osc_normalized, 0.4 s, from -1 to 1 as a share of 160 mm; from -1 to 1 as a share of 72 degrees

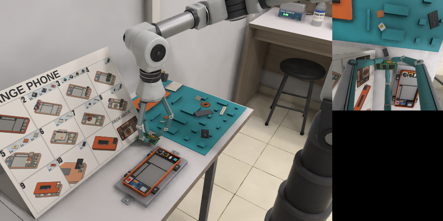R 472 86 34, 0 0 -100, -90 43 0, 34, tips 0 -23 198, 19 8 197, -23 13 199. Base. Camera 50 680 626, 43 -70 -56, -84 -54 3

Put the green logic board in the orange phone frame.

[-0.006, 0.006, 0.017, 0.001, 0.000, 0.028, 0.78, 0.000, 0.000, 0.000, 0.000, 0.000, 0.000, 0.000, 0.000, 0.000, 0.000, 0.000, 0.000]
